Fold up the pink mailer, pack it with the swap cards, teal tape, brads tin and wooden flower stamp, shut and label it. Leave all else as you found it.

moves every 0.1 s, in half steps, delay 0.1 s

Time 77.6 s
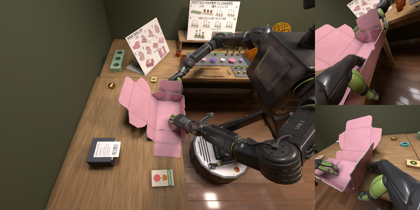C551 R532675421503567426400500496080t515500624i522595626m504595625r488595622l473594608e613628505 L539684364501598520565515426096t515511623i521394624m504393625r487393622l472396602e585598282

R499498497 Lt501498500
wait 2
L508524497t500497501i500502501m499512502r500502500l500501501
Ri500501500 L507526499t499494502i500504501m499515501r500504500l500503502
L506526501m499516501
L506526501t499495502i500503500m499518501r500504500l500503502
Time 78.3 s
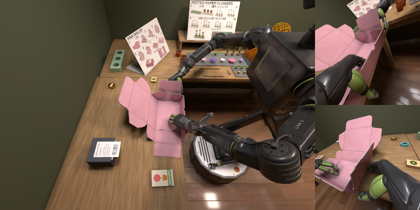C551 R532674421503567426400500496080t515500624i521595626m504595625r488595622l473594608e613628505 L539684364501598520565515426095t516506624i521397625m504395625r488396622l472397603e584598282

L507526499i500502500m499517502
L507524499t500499501i500502500m499510502r500505500l500504502
Ri501501499 Lt500496501i500502501m499505502r500506500l501504502
L509524500t500491501i500504502
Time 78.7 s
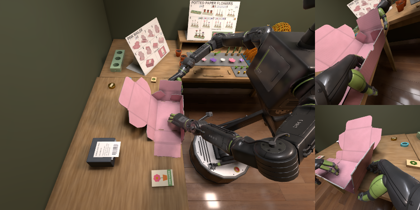C551 R532674421503567426400500496080t515500624i521594626m504595625r488595622l473594608e613628505 L538684365501598521565515426088t515503625i521401625m505399624r488400622l472401605e583597284

L506524501t500486501i500507502m499505502
L505524502t500489500
L505524502
L505524502t500496500i500503500m499504502r500502500l500501501
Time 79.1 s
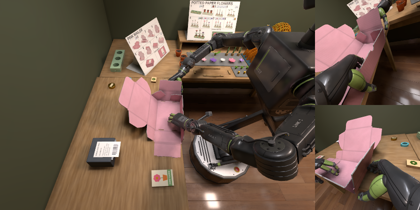C551 R532674421503567426400500496080t515500624i521595625m504595625r488595622l473594608e613628504 L538684365501598520565515426070t516490626i521407627m505402624r488405621l473404606e583597284

L505524502t500497499i500503499m499505501r500502500l500502501
Ri502500501 Lt500497499i500503499l500502501
L508524501t500496499i500503499m499505502r499502500l500503501
Lt500495499i500505499m499508502r499506500l500506502
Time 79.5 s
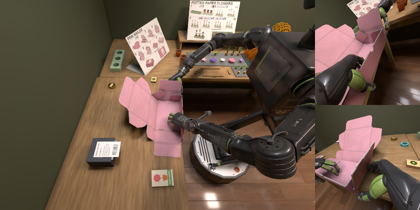C551 R532674421503567426400500496080t515500624i521595625m504595625r488595622l473594608e613628504 L537684366501598520565515426064t516486626i521410627m505405623r488408621l473406607e582597285

Lt500497499i500505499m499508502r499507501l500507501
Ri501500500 Lt499499499m499509501r500509501l500507501
Ri501500500 L512526497i500502500m499509502r500509500l500506500
R493498497498502499500t500501500i500499500m500499500r500499500 Lt499502500
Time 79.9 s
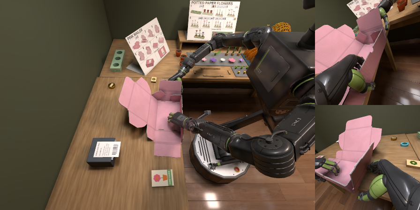C551 R532674421503567426400500496080t515500624i521594626m504595625r488595622l473594608e613628505 L536684367501598520565515426057t516484624i521416626m505408624r488411621l473414609e582597286

R474496495493510495500 Lt499502500i500499500r500508500
R456494496486518492500t500503500i500501499r500498500l499500500 Lt499502500m499507501
R449496497481520488500t500508501i500499500m500498500e480512480 Lt499502500
R448498499480520487500t500512501i500496500m500496500r500498500e478510480 Lm499506501
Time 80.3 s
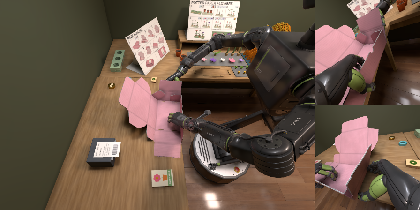C551 R526674421499561421400505505076t515502624i521592625m504594625r488594622l472593608e610631501 L536684367501598520565515425060t515487624i521415626m505409624r488415621l473418609e582597286

R447496501478520486500t500499500i501499500m500498500l500501500e478510480 Lt500501500
R448498504479514484500 Lt500501500
R445498502484504482500t503493499
R442496498488496482500
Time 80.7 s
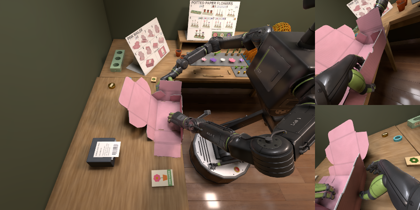C551 R516673421495549413402516514072t512504624i521591625m504591625r488592622l472593608e606632498 L536684367501598520565515425061t515489624i521415626m505409624r488415621l473418609e582597286

R441494496490494483500t504499500
R446494494490490483500 Li500499500
R456492492494480480500
R466492487496472479500t503502501
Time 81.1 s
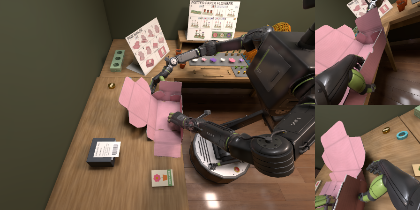C551 R504672421506541409405530507077t514500624i521591625m504591625r488592622l472593608e596634487 L536684367501598520565515425062t515489624i521415626m505409624r488415621l473418609e582597286

R478490486501472483500
R486492487504472486500t503503501
R490492487506474487500
R494492478512480492500t502502500
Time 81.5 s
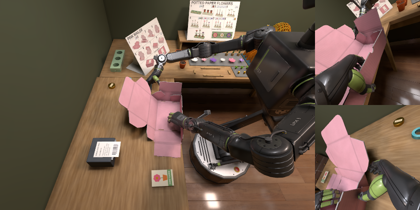C551 R500671418531538413410543487075t515501625i521591625m504591625r488592622l472593608e581629471 L536684367501598520565515425062t515489624i521414626m505409624r488415621l473418609e582597286

R500494474519486497500t502502500
R512494483513488495500
R521492496503490488500
R529490499500490485500
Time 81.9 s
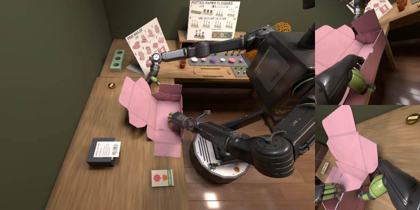C551 R501670414545542421416549478073t516503625i521591625m504591625r488592622l472593608e574621461 L536684367501598520565515425062t515489624i521414626m505409624r488415621l473418609e582597286

R531488498500490485500
R533488499500488485500t500499500i499499500
R529490498500490485500
R519494497500494491500
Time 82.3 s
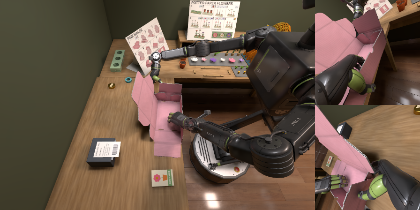C551 R507667415554537425423557472074t516504625i521592625m504592625r488592622l472593608e574621462 L536684367501598520565515425062t515489624i521414626m505409624r488415621l473418609e582597286

hold
Rm499498500
Rt500499499
R503498497501500498500
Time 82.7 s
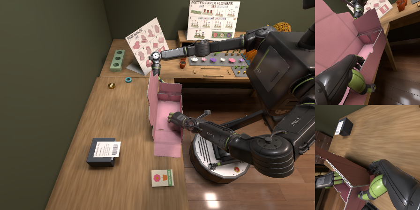C551 R510667415558535426426560470074t516503625i521591625m504593625r488592622l472593608e574621462 L536684367501598520565515425062t515489624i521414626m505409624r488415621l473418609e582597286

R506498496500500496500
R509498495500502496500t500499500m500498501
R510498493504514495500m500497501
R511498490506526496500e537522575
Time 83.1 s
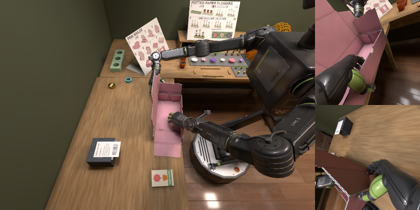C551 R510666414558533426427561470074t515502624i521591625m504592625r488592622l472593608e574621463 L536684367501598520565515425062t515489624i521414626m505409624r488415621l473418609e582597286

R515498487506532496500
R516498483505538498500
R518498479508544501500t501500501m499497500
R519500476509544504500
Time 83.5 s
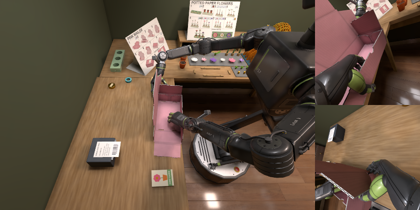C551 R511666413536537415423563494075t514501624i521591625m504593626r488592622l472593608e586626482 L536684367501598520565515425062t515489624i521414626m505410624r488415621l473418609e582597286

R518502473510540511500
R517506470512536518500
R519508471516528524500t501502500i500498500m500498499r500494500l500496501
R520512469519522526500t501507501i500496501m500498500
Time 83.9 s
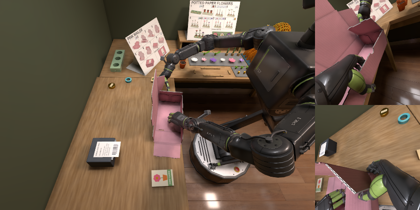C551 R512666410506547412418553522076t515502625i521591625m504593625r488592622l472593608e592624491 L536684367501598520565514425061t515489624i521414626m505411624r488417621l473418609e582597286

R517514470522516529500
R516514474526508531500r500499500
R514516478529502533500
R512516483535498530500t499503500i500498500
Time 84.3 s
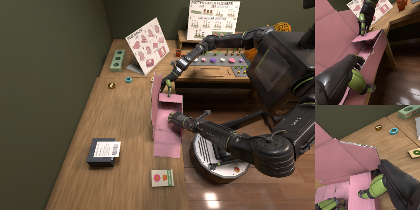C551 R514669407486561422412529538070t517507625i521589626m504594625r488589622l472589609e594628491 L536684367501598520565514425061t515489624i521414626m505411624r488417621l473418609e582597286

R510514487533496525500t498504500i500497500r500499500
Rt498505500i500496500m500496500
R504506491507498503500i500495500l500499500
Rt497503500i500496500r500499500
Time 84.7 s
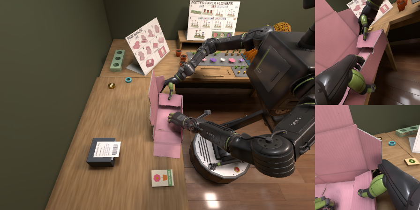C551 R514671407477570432409509541068t518508626i521590626m504593626r488588622l472589609e595631489 L536684367501598520565514425061t515489624i521414626m505411624r488416621l473418609e582597286

Rt497501500i500497500
Rt497498499i500498500m499498500
R500506491515508500500t497497499i500499500m499499500
R496510489532522501500t497496499
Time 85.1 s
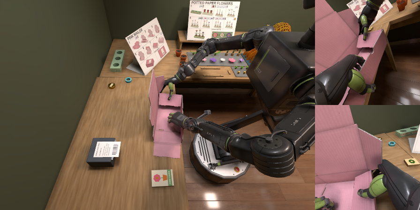C551 R514671407476570433409509541068t518508625i521589626m504593626r488587622l472588609e595631489 L536684367501598520565514425061t515489624i521414626m505411624r488417621l473418609e582597286

R497510492539534502500t496499500i500498500m500498500l500498500e463514440
R502508496535542500500t496500500i500501500r500504500l500505499e463514434
R507508499530546500500i500502500e468520429
R512510499529546504500i500499500r500500499l500497500e474524425
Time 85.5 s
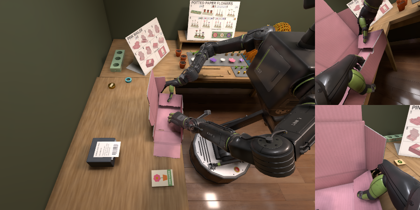C551 R514673408464582456421498561072t518503625i521589626m504591626r488588622l472589609e589634479 L536684367501598520565514425062t515489624i521414626m505411624r487416621l473418609e582597286

R515512496531544509500t497499500i500502500m500501500r500502500l500501500e477524418
R517516492535540511500r500502500l500503499e480520415
R512512492526526509500t496499500
hold
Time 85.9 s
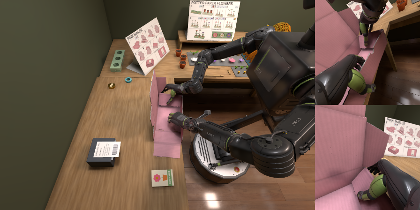C551 R516675408451586488445480581074t517502625i521591626m504591626r488592622l472593608e584638463 L536684367501598520565514425062t515489624i521414626m505411624r488416621l473418609e582597286

R501502503
Rt497500500
hold
hold
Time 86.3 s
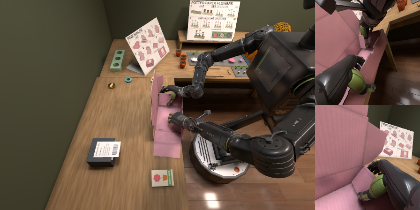C551 R517676408448586494449475582074t516502625i521591626m504591626r488592622l473591609e584639460 L536684367501598520565514425062t515489624i521414626m505411624r488416621l473418609e582597286

R500504504512502497500t496500499
R499506508522504494500
R500506509525504493500t496500499
R502504510527506494500
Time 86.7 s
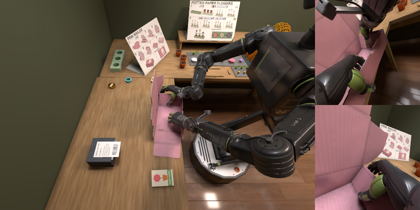C551 R517677409450587502450470581074t515502624i521591626m504591626r488592622l473591609e583639458 L536684367501598520565514425062t515489624i521414626m505411624r488416621l473418609e582597286

R501502512526506496500
R501498513521504496500t497501500
R499496517518502493500
R499494522515502491500
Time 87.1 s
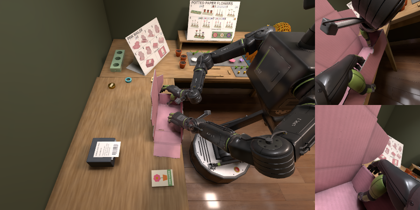C551 R517677411454587519451458577076t517500624i521591626m504591626r488592622l473591609e581638453 L536684367501598520565515425062t515489624i521414626m505411624r488416621l473418609e582597286

R498492525508502491500t493504501
R498492530506504492500t491507501
R500490530506502492500t489510501
R500490530505500493500t488515501
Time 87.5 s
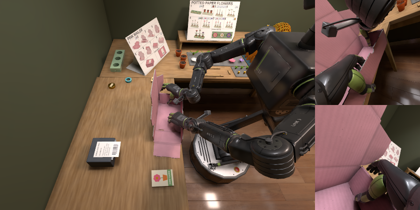C551 R517676415461589525449457575085t521492623i521591626m504591626r488592622l473591608e580636454 L536684367501598520565515425062t515489624i521414626m505410624r488415621l473418609e581597286

R499488532t487518501e496486524
R500486530503500499500t486520501 Lt500507500i500495500m499500501r499493501l500492500
Rt486520500 Ll500489499
Rt487520500 Lt500507500m498502502r499495500l501495499
